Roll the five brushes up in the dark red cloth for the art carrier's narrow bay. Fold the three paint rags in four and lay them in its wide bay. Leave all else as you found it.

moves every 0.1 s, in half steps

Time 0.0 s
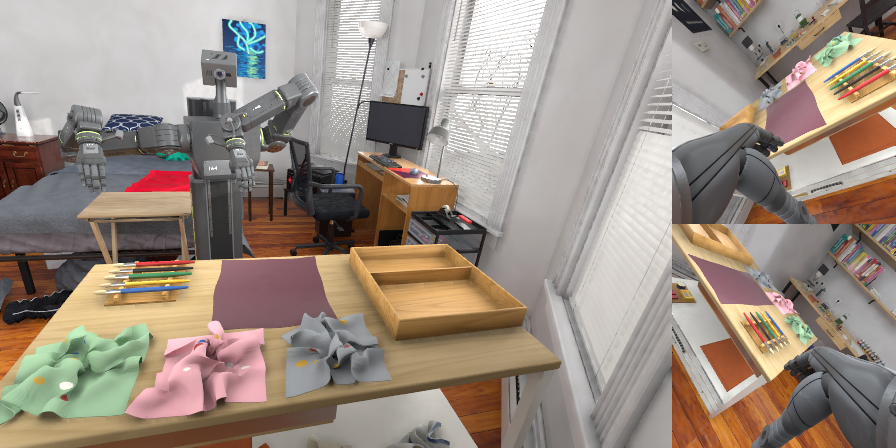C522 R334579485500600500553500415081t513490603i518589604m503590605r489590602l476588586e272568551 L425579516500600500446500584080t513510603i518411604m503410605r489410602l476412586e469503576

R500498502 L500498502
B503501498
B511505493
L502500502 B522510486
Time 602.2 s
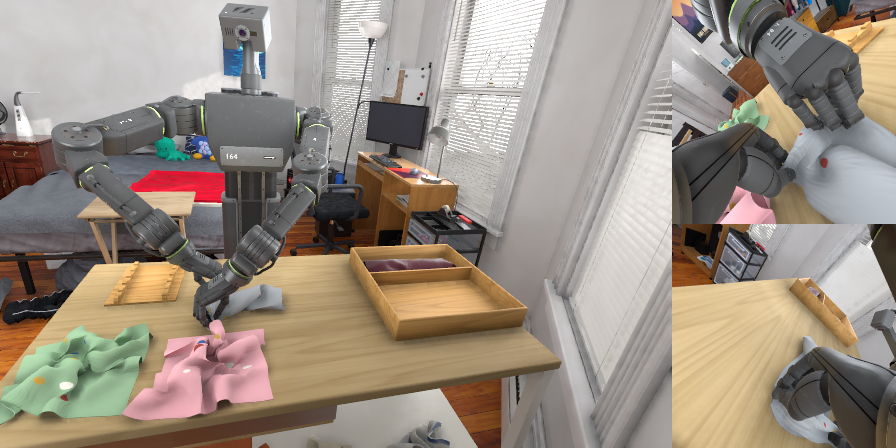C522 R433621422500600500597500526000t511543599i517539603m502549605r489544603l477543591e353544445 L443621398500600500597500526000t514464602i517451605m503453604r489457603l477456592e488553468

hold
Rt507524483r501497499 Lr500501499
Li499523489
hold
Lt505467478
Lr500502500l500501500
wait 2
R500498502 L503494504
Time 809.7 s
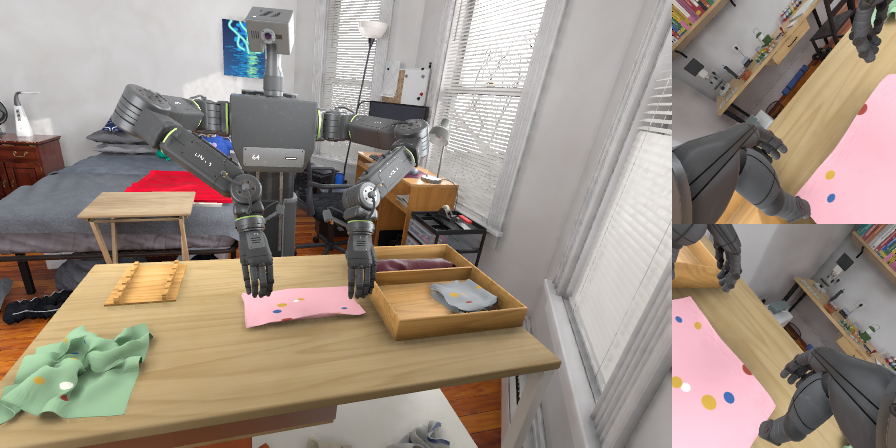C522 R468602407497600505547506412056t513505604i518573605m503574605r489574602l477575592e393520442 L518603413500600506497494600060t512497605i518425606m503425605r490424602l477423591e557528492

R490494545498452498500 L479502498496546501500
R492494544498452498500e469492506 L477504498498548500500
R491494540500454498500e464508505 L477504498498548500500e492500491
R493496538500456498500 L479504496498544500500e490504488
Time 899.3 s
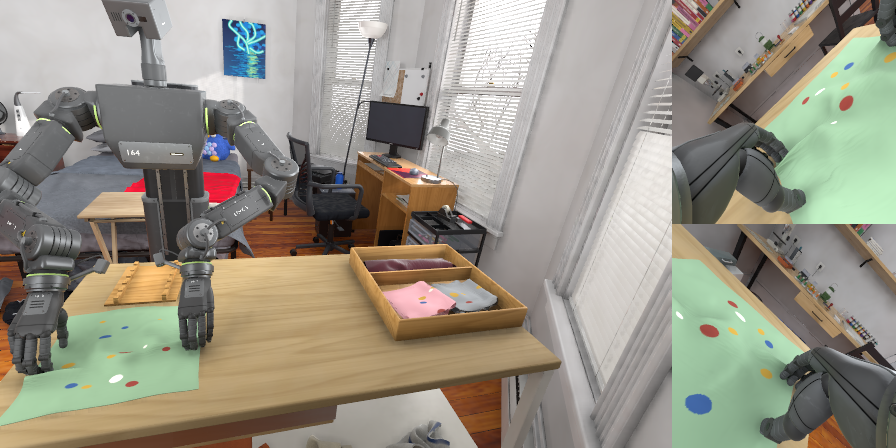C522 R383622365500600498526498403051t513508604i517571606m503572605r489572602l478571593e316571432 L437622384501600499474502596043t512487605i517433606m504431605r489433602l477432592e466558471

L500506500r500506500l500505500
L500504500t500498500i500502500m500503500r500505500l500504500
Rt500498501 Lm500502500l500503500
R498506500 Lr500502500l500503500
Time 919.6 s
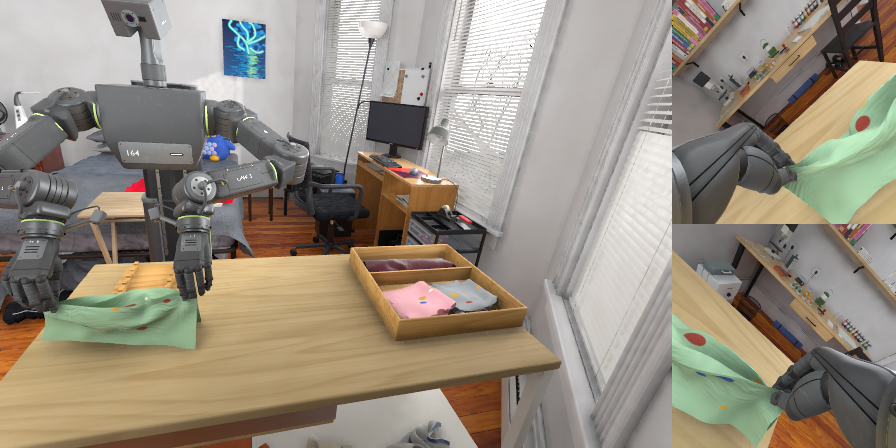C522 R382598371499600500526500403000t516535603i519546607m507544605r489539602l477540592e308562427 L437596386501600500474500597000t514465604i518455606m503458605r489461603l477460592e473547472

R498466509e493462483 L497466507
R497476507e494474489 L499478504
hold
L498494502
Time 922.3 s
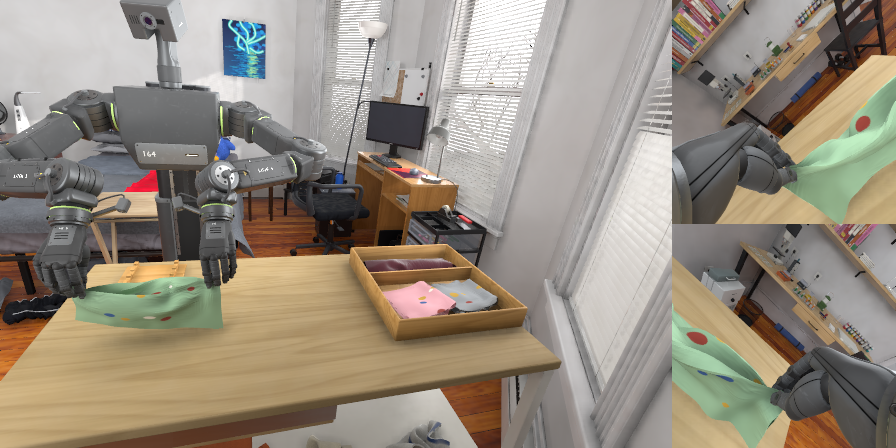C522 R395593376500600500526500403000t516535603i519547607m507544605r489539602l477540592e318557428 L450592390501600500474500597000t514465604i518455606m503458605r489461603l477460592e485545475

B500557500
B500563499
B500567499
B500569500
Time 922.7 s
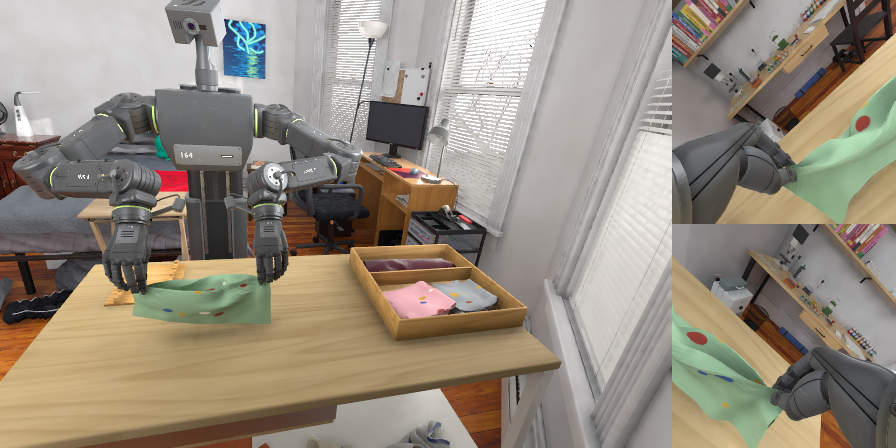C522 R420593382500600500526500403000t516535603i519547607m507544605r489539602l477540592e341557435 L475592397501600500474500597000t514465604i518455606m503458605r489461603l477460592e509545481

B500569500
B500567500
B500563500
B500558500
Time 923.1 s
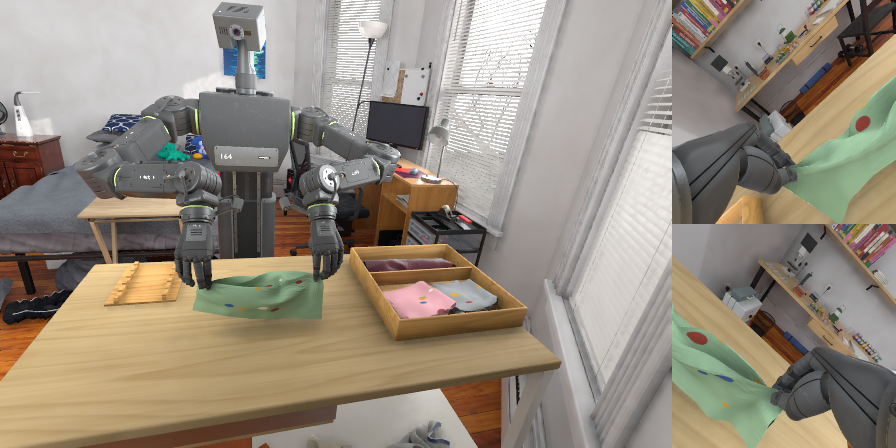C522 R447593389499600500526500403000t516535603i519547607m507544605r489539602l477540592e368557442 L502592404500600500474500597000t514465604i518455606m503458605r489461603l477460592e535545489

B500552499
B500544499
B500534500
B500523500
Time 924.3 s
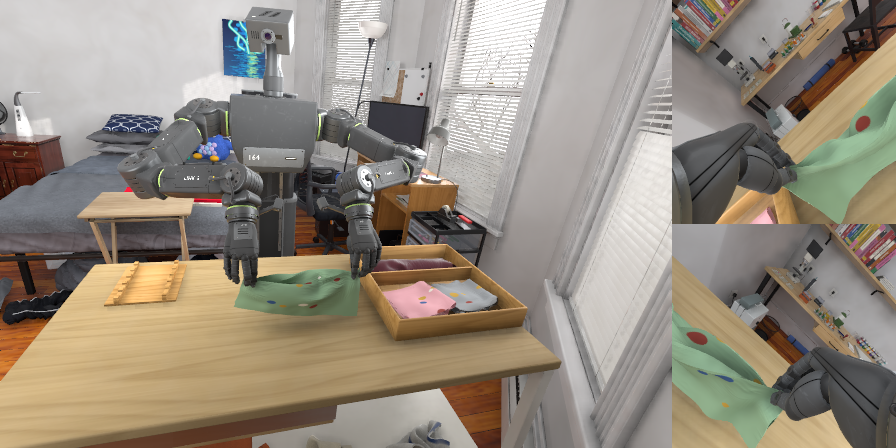C522 R464593394499600500526500403000t516535603i519547607m507544605r489539602l477540592e389557448 L519592408500600500474500597000t514465604i518455606m503458605r489461603l477460592e556545494

hold
R493498520e489490498 L493498520
R489498541e473484499 L490498543
R481498575e453470499 L481498575
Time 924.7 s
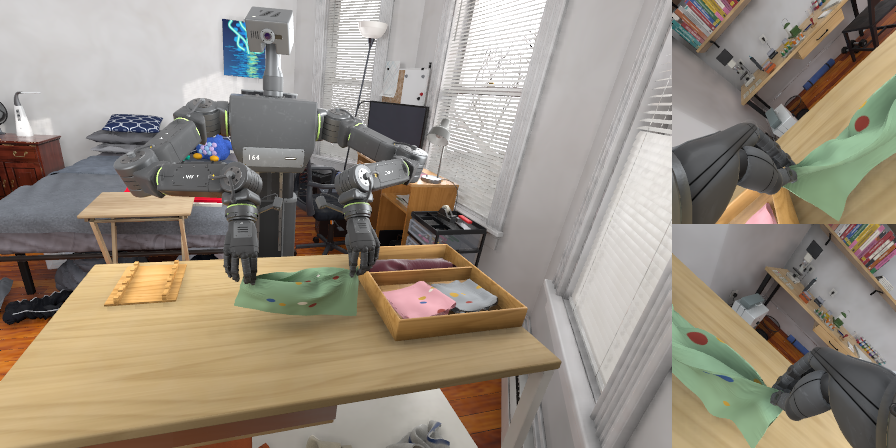C522 R463593397500600500526500403000t516535603i519547607m507544605r489539602l477540592e387556448 L518592412501600500474500597000t514465604i518455606m503458605r489461603l477460592e557545495

R474498600e441458499 L474498600e538484540
R467498618e439446499 L467498618e542462541
R466500622e445440498 L466498624500500502500e540446537
R470500609502500500500e459440497 L471500609e532448531
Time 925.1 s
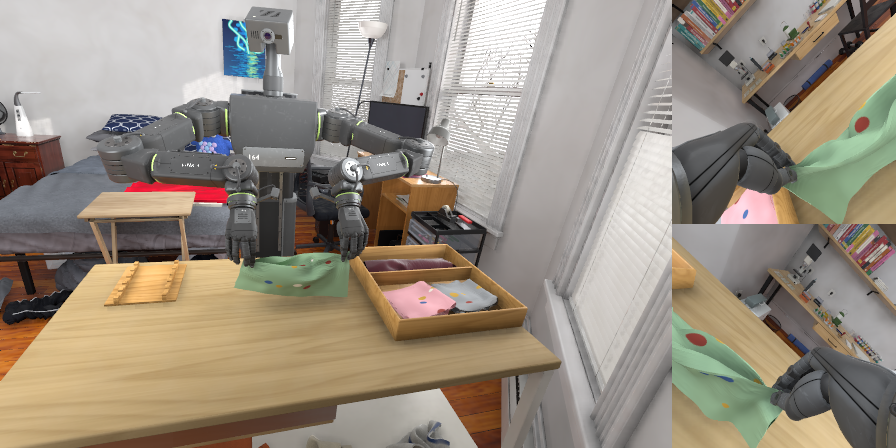C522 R459593416500600499526499403000t516535603i519547607m507544605r489539602l477540592e377549447 L513592430501600499474501597000t514465604i518455606m503458605r489461603l477460592e564541502

R476502588e473448497 L478502588e520458519
R483510560e485462497 L485510560e510472510
R489518537e493478497 L491518538e503484504
R495526517e502488498 L495526519e499492496
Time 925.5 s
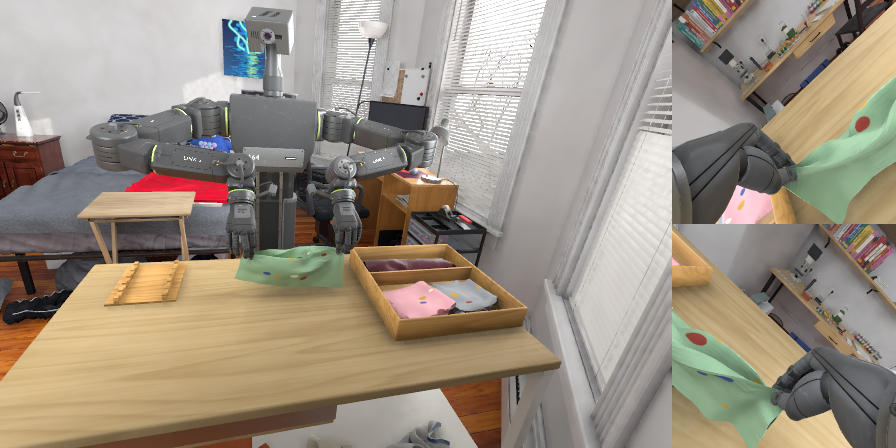C522 R456595425500600499526499403000t516535603i519547607m507544605r489539602l477540592e374542447 L511594440500600500474500597000t514465604i518455606m503458605r489461603l477460592e567536505

R499528504504500501500e507492497 L499530504504500501500e496496491
R502530491506500501500e513488494 L502530489506500501500
R507530480511500502500e519482490 L506530479509500502500
R508528466511500502500e522482490 L508528466511500502500
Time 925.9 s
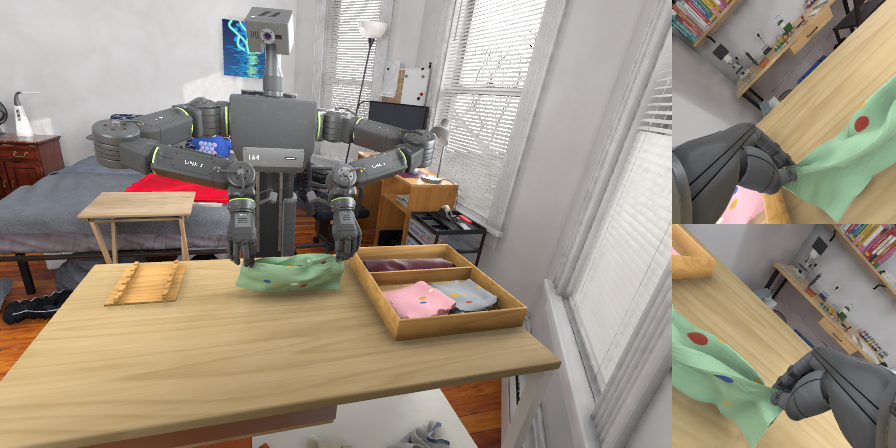C522 R456600424499600503526503403000t516535603i519547607m507544605r489539602l477540592e375540446 L511599438499600503474497597000t514465604i518455606m503458605r489461603l477460592e566535504

R510526457513500504500e525494491 L510526457511500504500
R511526451511500504500e527504493 L514526453513500504500
R513526451513500502500e529506493 L513526451511500504500
R511526451511500502500e533506492 L513526451511500502500
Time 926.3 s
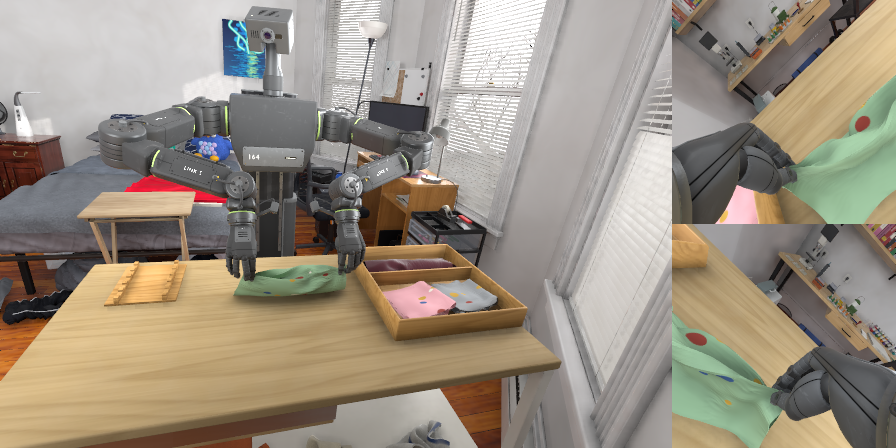C522 R459605416497599511526511404000t516535603i519547607m507544605r489539602l477540592e380539445 L513604430497599511475489596000t514465604i518455606m503458605r489461603l477460592e563536499

R512528453511500502500e533510494 L512526453511500502500e474524470
R512526453511500502500 L512526455511500502500e472520471
R512528455511500502500 L512528457511500504500
R510526457511500502500e536524497 L510528457511500502500
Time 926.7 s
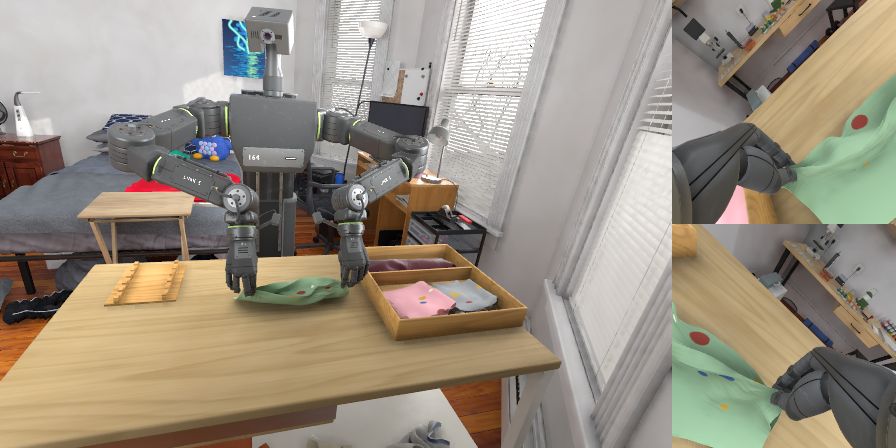C522 R461609408496598517525518405000t516535603i519547607m507544605r489539602l477540592e385541444 L515608423495598517475482595000t514465604i518455606m503458605r489461603l477460592e559539495

R509526460509500502500 L511528459509500502500
R510526464509500502500 L510526464509500502500
R508526466509500502500 L508526466507500503500
R509524470506500501500 L509522470506500501500
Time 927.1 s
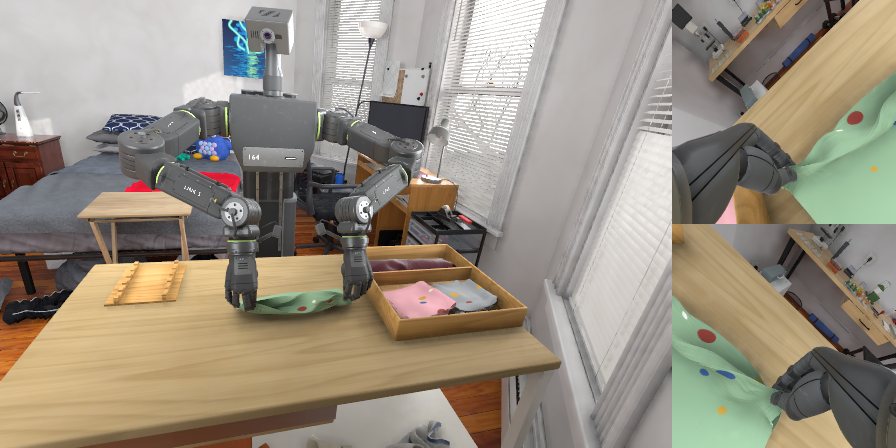C522 R462614402494597523525524406000t516535603i519547607m507544605r489539602l477540592e391544444 L517613416494597523475477594000t514465604i518455606m503458605r489461603l477460592e554541491

R508520476506500501500 L506520477506500501500
R503514485 L503512485
hold
hold
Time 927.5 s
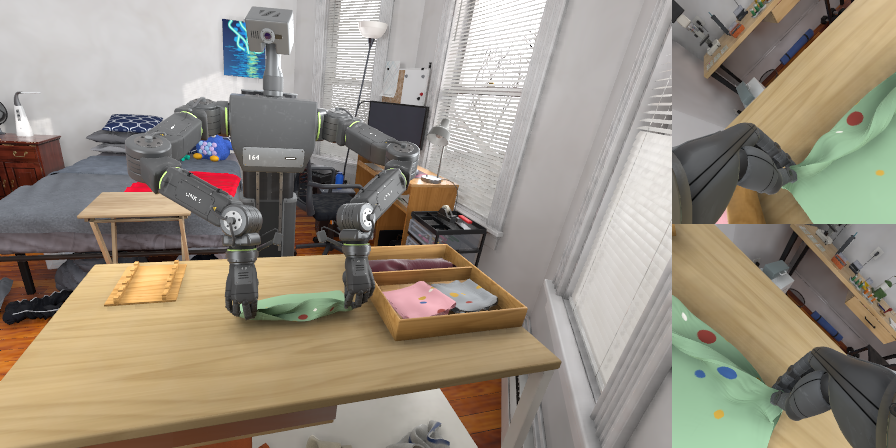C522 R463616399494597525525526407000t516535603i519547607m507544605r489539602l477540592e394546444 L518615414493597525476474593000t514465604i518455606m503458605r489461603l477460592e551543488

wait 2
Rt502531481i496477489m497491495r500502500l499503500 Lt504466479i497523488m501508495r500498500l499498501
Rt499511494i498494497m497502499r499511501l497511502 Lt501487493i499506496m500495499r499490501l497490502
Rt498485501i499514500m498515500r499527502l498524501 L500500500t499515501i499486500m500480501r499477501l498476501
Rt498475501i499519499m499518500r500523500l500522500 Lt498525501i499481500m500477501r499475501l500475499
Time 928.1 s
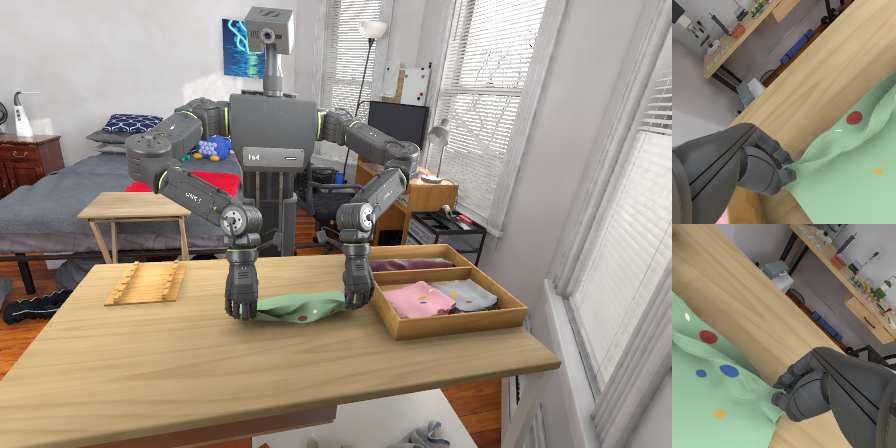C522 R463616399494597525525526407002t514535602i518550606m504549605r488550604l474551594e394546444 L518615414493597525475474593001t514465603i518451606m502451605r488451603l474449594e551543488

Rt498472501i499520498m499517500r501514499l502518498 Lt499529501i499479499m501483500r501484499l502483498
Rt499484501i499511499m499512500r501508498 L498498502t499516500i500487499m501490500r502492498l502492498
Rt500495500l501505499 Lt500505500i500495499m501496500r501495499l501496499
Rm500503500 Lt500499500
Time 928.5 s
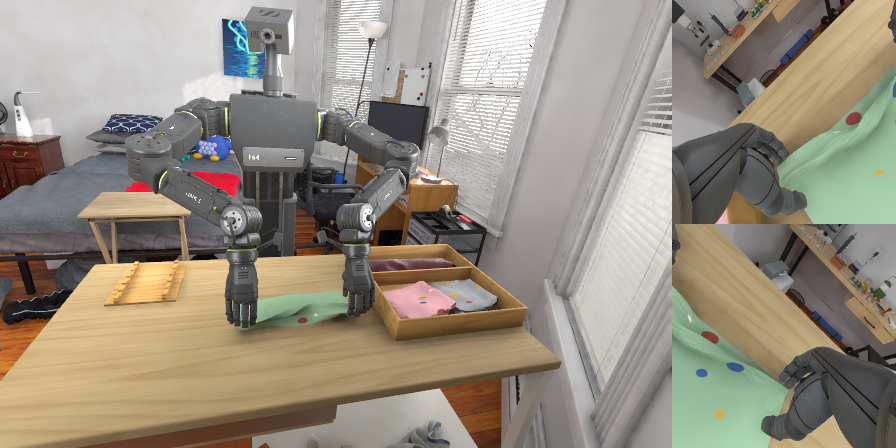C522 R463616399494597525525526407045t513510604i517568605m503567605r489567602l476569592e394546444 L518615413493597525476474593045t512490605i518431605m503433606r490434602l476431592e551543488

Rt500501500 Li500501500r500498500
hold
R500498500
L500498500
R500498498 L500498498
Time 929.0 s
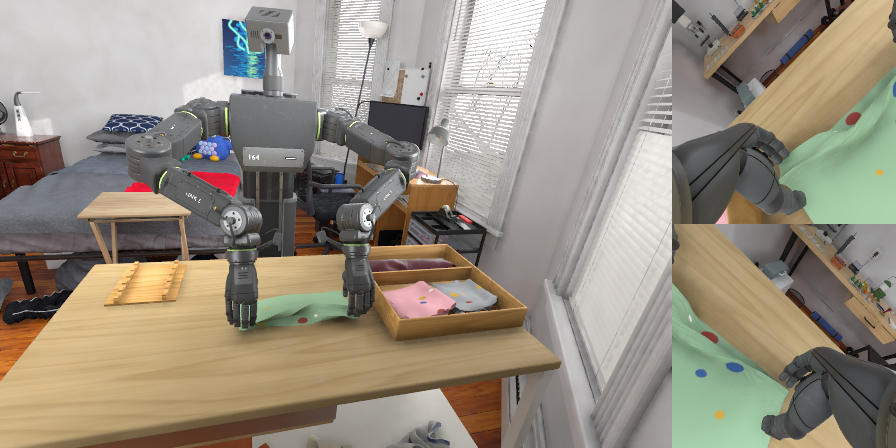C522 R463616399494597525525526407045t513511604i517568605m503568605r489568602l477569592e395546444 L518615413493597525475474593044t512489605i518432605m503432606r490432602l477430592e551543488

R501498496 L501498496
R501498496498500500500 L501498496
R501498494 L503498495
R501498494 L503498493498500498500
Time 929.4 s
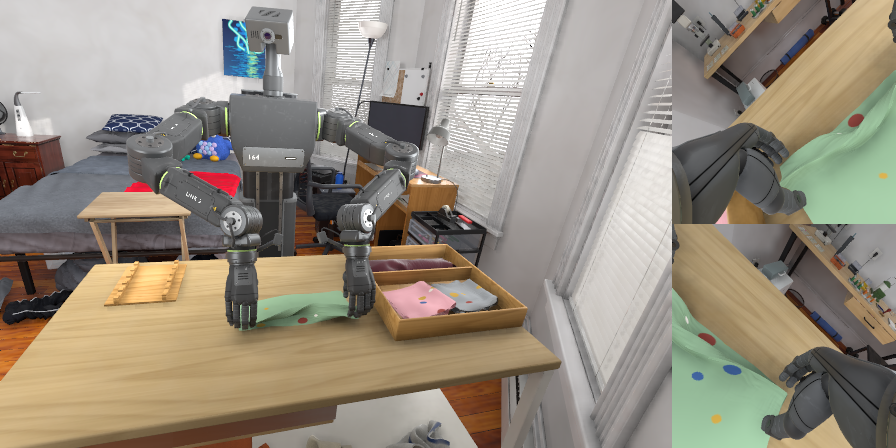C522 R463616398494597525525525407045t513511604i517568605m503568605r489568602l477569592e395546444 L518615412493597525475474593044t512489605i518432605m503432606r490432602l477430592e550543488

R502498491 L501498494
R502498491498500498500 L501498492
R502498491 L502498491498500500500
R501498492 L502496489
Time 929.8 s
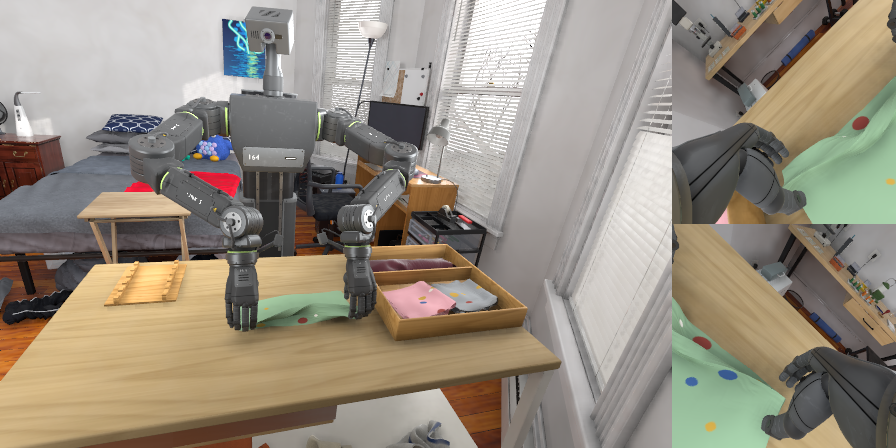C522 R464616396494597524525524406045t513511604i517568605m503568605r489568602l477569592e396546444 L518615411494597524475475594044t512489605i518432605m503432606r490432602l477430592e549544487

R501498492498500500500 L502496489496500501500
R502496489496500501500 L500496490496500499500
R502496489496500499500 L502498489
R504494487496500499500 L504496489496500499500
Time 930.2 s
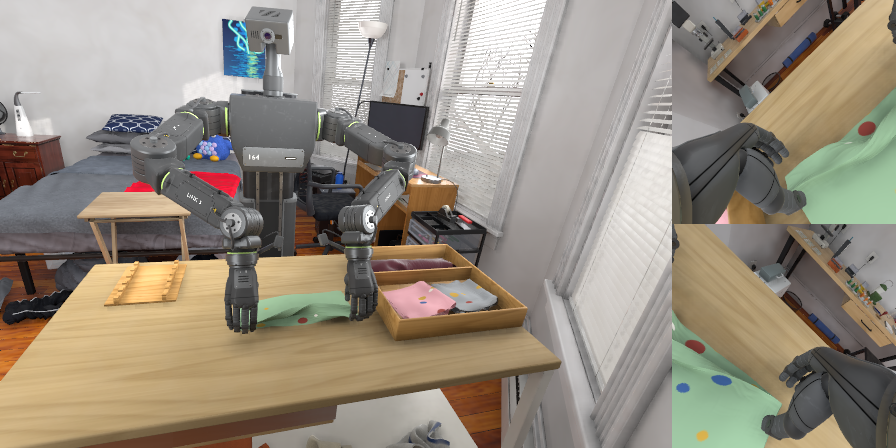C522 R464616394494597522525523406045t513511604i517568605m503568605r489568602l477569592e397546443 L519615409494597522475477594044t512489605i518432605m503432606r490432602l477430592e548544486

R504492487496500499500 L504492487496500499500
R503488485493500497500 L503488485493500497500
R503484485491500498500 L503484485491500498500
R502476487489500496500 L504476487489500496500
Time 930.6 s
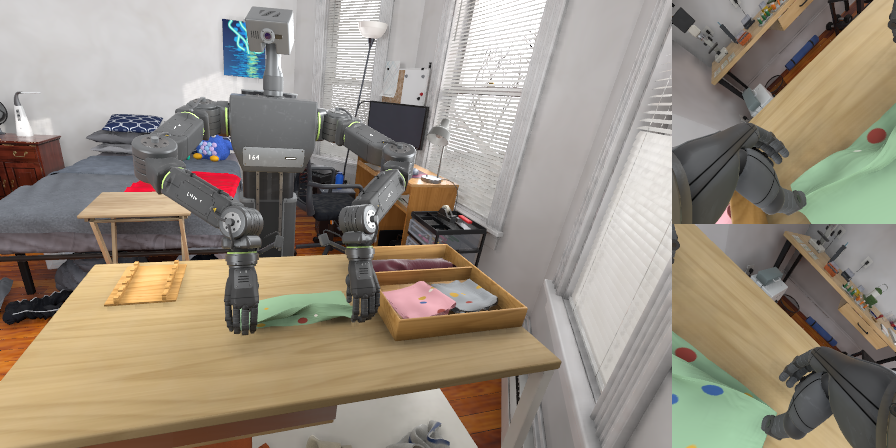C522 R465615391495598519525520405045t513511604i517568605m503568605r489568602l477569592e398546443 L520614406495598519475480595044t512489605i518432605m503432606r490432602l477430592e548543486

R501466494487500496500 L501466494487500496500
R502456498485500497500 L502456498485500497500
R500446502483500495500 L498446502483500497500e520474510
R498446502483500497500 L499446504483500497500
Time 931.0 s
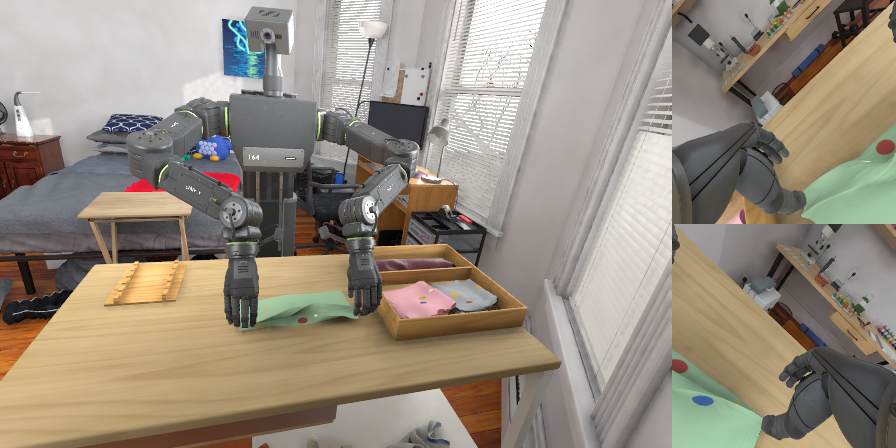C522 R465608390497599512526512404045t513511604i517568605m503568605r489568602l477569592e395543443 L520608404497599512475488596044t512489605i518432605m503432606r490432602l477430592e550541487

R498452502487500496500e481472497 L498452502485500497500
R498468502491500498500e491480498 L498466502
R498482502
hold
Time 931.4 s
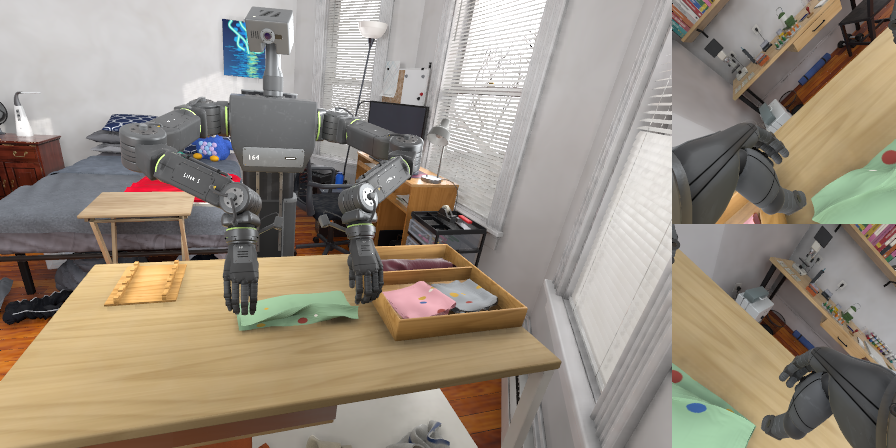C522 R465602390499600505526505404045t513511604i517568605m503568605r489568602l477569592e393540443 L520601404498600505475495597044t512489605i518432605m503432606r490432602l477430592e553538489

hold
hold
R502500510498498500500t500495500i500505500m500506500r500506500l500506500 L494502509t500498500i500501500m500501500r500503500l500503500
R503506516496496499500t500489500i500511500m500511500r500511500l500510498 L486508515498504498500t501491499i500504500m500503499
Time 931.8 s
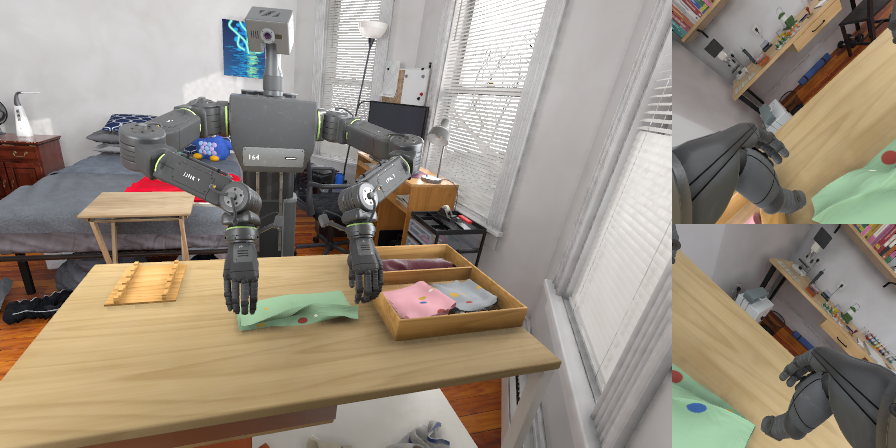C522 R466602390499600505526505404050t513508604i517571606m503571605r489571602l477574592e392540443 L520601405498600505475495597042t513488605i518433605m503433606r490433602l477432592e553537489

R505512529491492498500t500489500i500511500m500511500r500511500l500509498 L476516525496508499500t500498500i500502500m500503500r500502500
R507520537489488496500 L467522533496512499500t500493499i500504499m500503499r500501500
R509526547489484496500 L460528538494512499500t500502500i500501500m500501500
R511530549489484496500l500501500 L459534540494514499500t500502500
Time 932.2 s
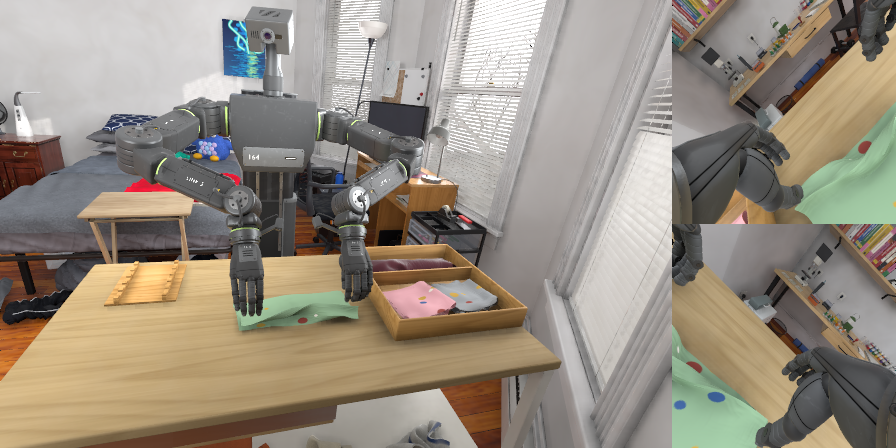C522 R467605396501600499533499406068t512499604i517580606m503580605r489580602l477581590e390542443 L515605409500600502481498598034t513483604i517436605m503436605r490435602l476433592e554539490

R510532545489486496500 L462536536494512499500
R509534537489488496500 L467538529496510499500i500499500
R507536527491490496500 L475538519496508501500
R506538521 L482540513e491518496
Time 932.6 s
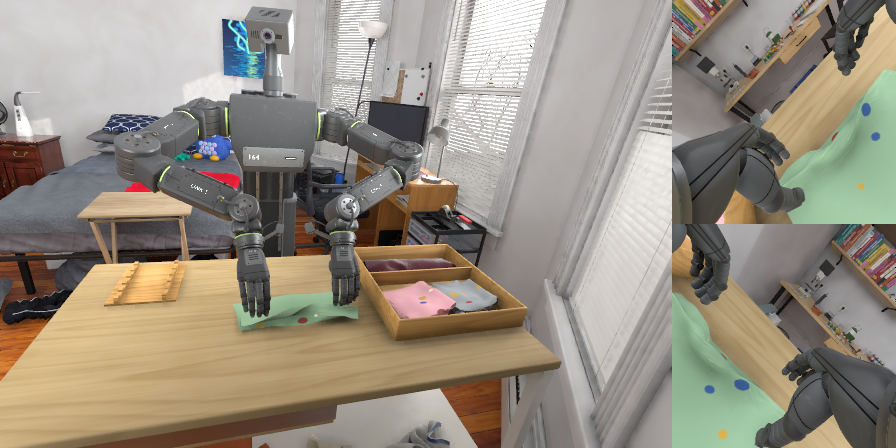C522 R469611401503600493539493408069t512499604i517580606m503580605r489580602l477580590e388546444 L509612413500600499486501599037t513486604i518435605m503436605r490435602l476433592e554544492

R505540515496496499500 L487542508498504500500
R504542511498496498500 L491542506
R503536507e509518504 L493536505
R501528506498498498500e509512502 L496526503498502500500
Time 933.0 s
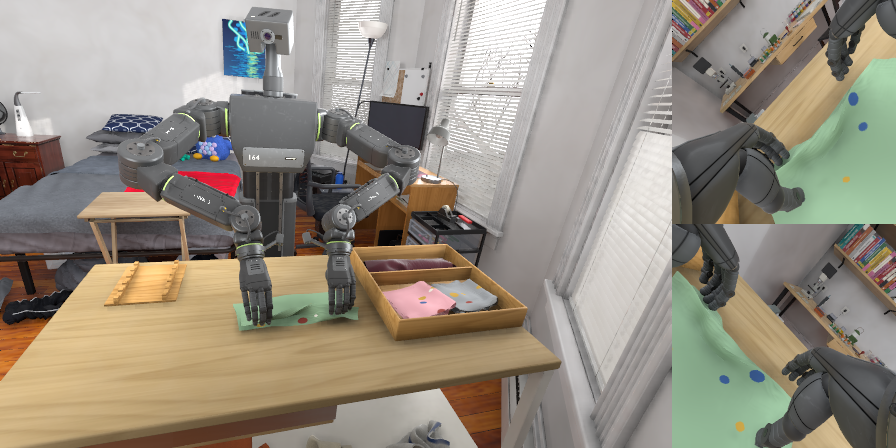C522 R469618403504600492541491409069t512499604i517580606m503580605r489580602l477580590e388550445 L508618414500600499487501599037t513486604i518435605m503436605r490435602l476433592e553547491

R501516506 L496516503
hold
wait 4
R500500502
R500502502 L500500502
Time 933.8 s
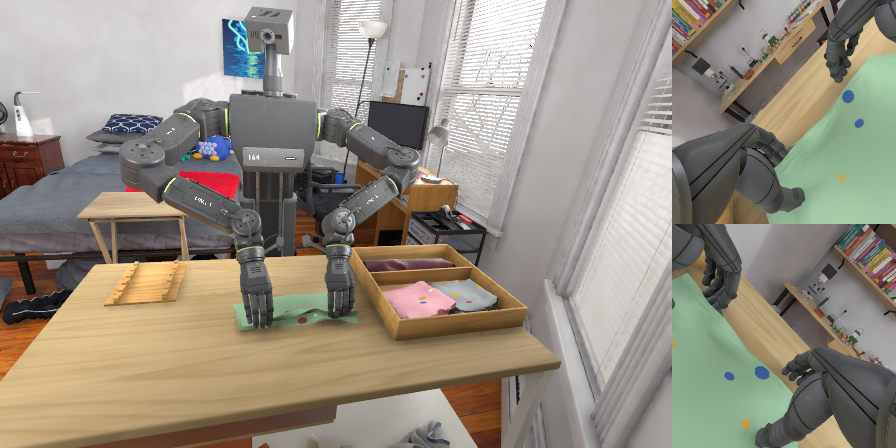C522 R470620403504600491541490409069t512499604i517580606m503580605r489580602l477580590e389551446 L508620414500600498488502599037t513486604i518435605m503436605r490435602l476433592e552548491

L500502502
R498502502 L500504502
R498502502
R498504502 L498502502
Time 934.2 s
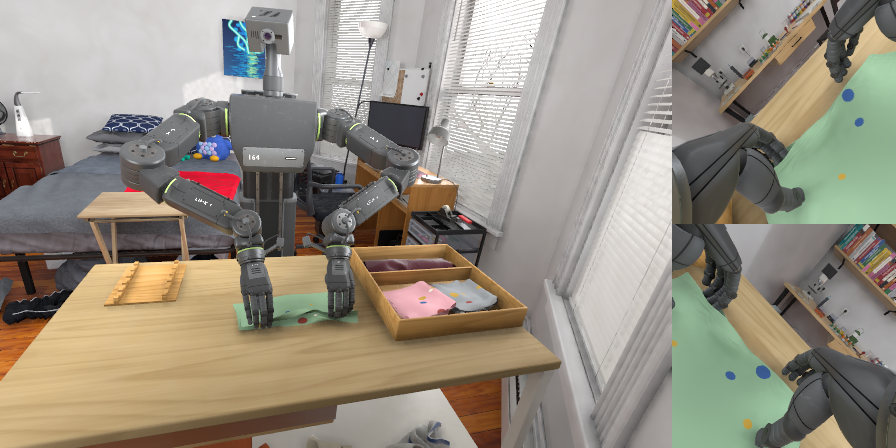C522 R470620403504600491541490409069t512499604i517580606m503580605r489580602l477580590e389551446 L508621414500600498488502599037t513486604i518435605m503436605r490435602l476433592e552548491

hold
R500502502
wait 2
R498500502
Rt500505500i500496500m500495500r500495500l500496502
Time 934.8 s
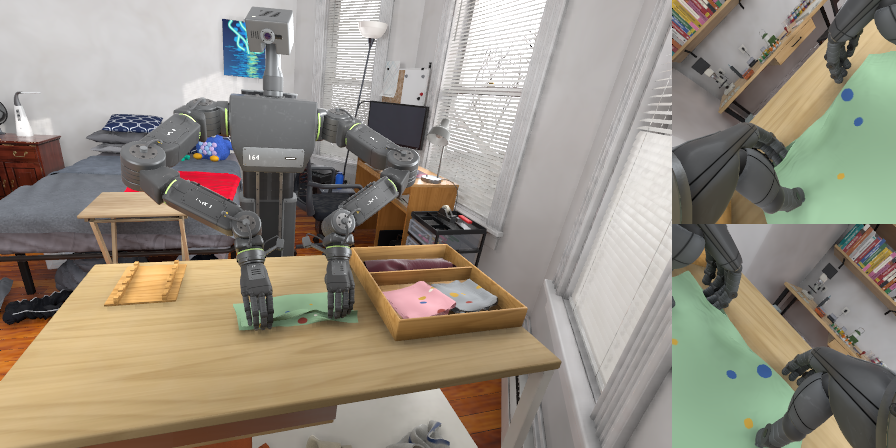C522 R470621403504600491541490409069t512499604i517580606m503580605r489580602l477580590e389552446 L508621414500600498488502599037t513486604i518435605m503436605r490435602l476433592e552548491

R497500505t500511500i500491500m500490500r500489500l500490502
R497500507t500513500i500489500m500488500r500488500l500488502
R496500509t500513500i500489500m500488500r500489500l500494500
R496500509t501505500i500499500m500499500r500496500l500498500
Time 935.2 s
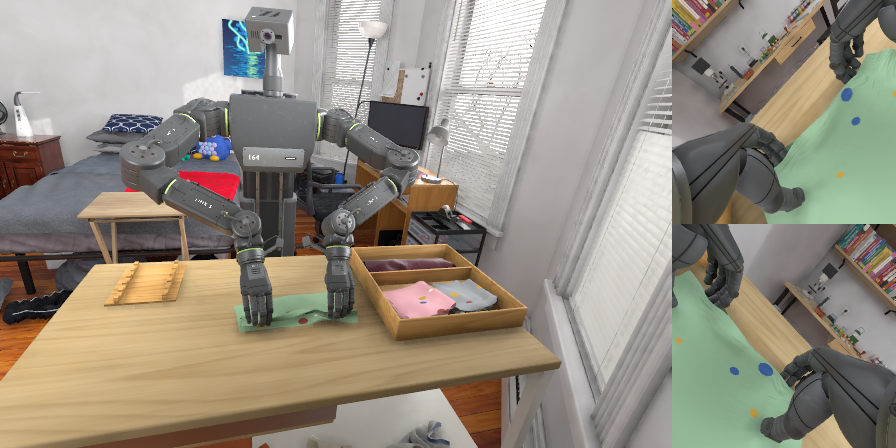C522 R469621404504600491541490409045t512510604i517568606m503568605r489568602l477568592e389552446 L508621414500600498488502599037t513486604i518435605m503436605r490435602l476433592e552548491

R496500509t502522496i500490498m500495499r500496500l500497500
R496502509t503536489i500481496m500490498r500496500l500495500
R496502509t504538485i500478495m500487497r500495500l500495500
R496500509t499486503i500505501m500501501r501500500l500500499
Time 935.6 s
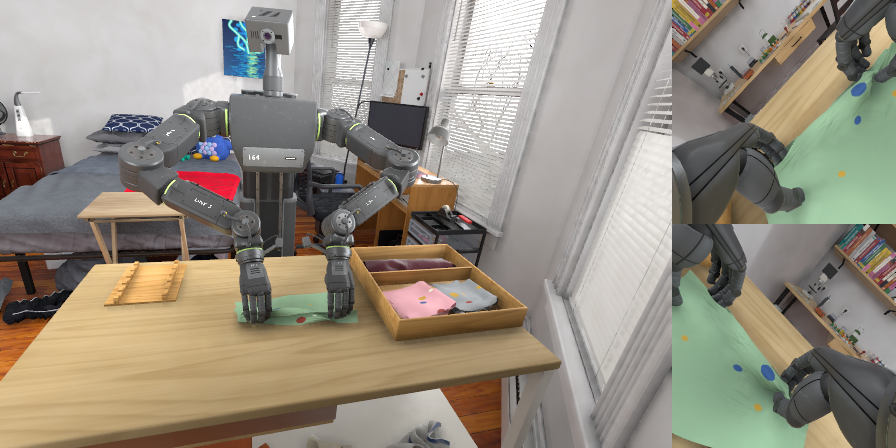C522 R469621405504600491541490409006t515539598i518554603m503560604r489562602l477564592e388552446 L508621414500600498488502599037t513486604i518435605m503436605r490435602l476433592e552548491

R496500509t498472507i500511503r500502500l500502500
R500498500t497468506i500512502r500502500
Rt499488501i500504500
Rt499495500
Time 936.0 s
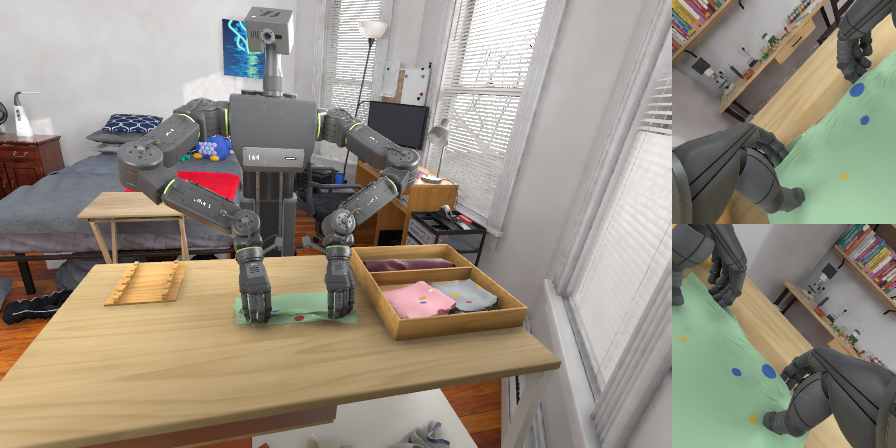C522 R468621405504600491541490409039t513513605i518565606m503564605r489564602l477566592e387552446 L508621414500600498488502599037t513486604i518435605m503436605r490435602l476433592e552548491

Rt500499500i500498500
hold
Rt500501500
hold
Rt500502500 L498502502
hold
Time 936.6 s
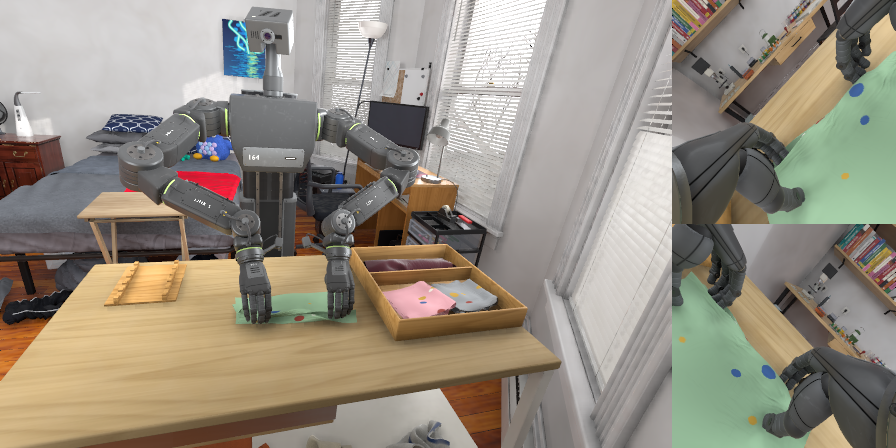C522 R469621405504600491541490409038t512513604i518563606m503564605r489564602l477566592e388552446 L508621414500600498488502599037t513486604i518435605m503436605r490435602l476433592e552548491

Rt500502500
Rt500503500
L500502500
hold
Rt500502500 L500502502
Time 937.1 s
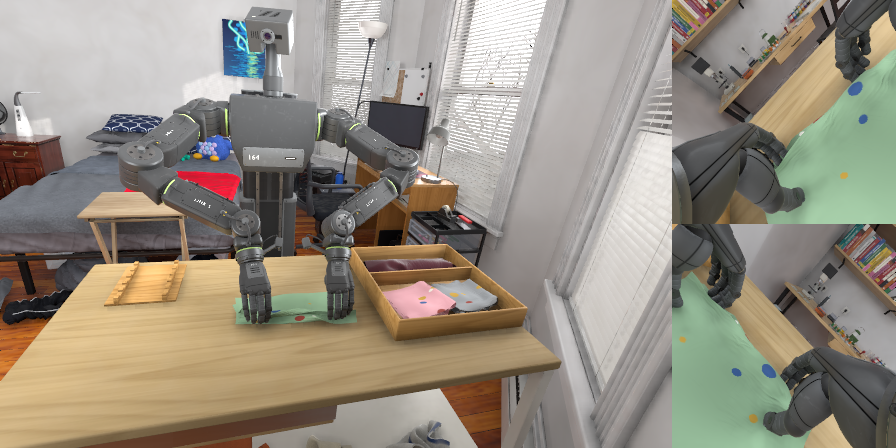C522 R469621405504600491541490409037t512514604i518563606m503564605r489564602l477566592e388552446 L508621414500600498488502599037t513486604i518435605m503436605r490435602l476433592e552549491

Rt500502500 L500502502
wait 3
L500504502
hold
Rt501502500
hold
Lt499501501
Rt500501500
Lt499504501i500497500m500496500r500497500l500497500
Rt501500500 L502504498t499511500i500492500m500491500r500491500l500492500
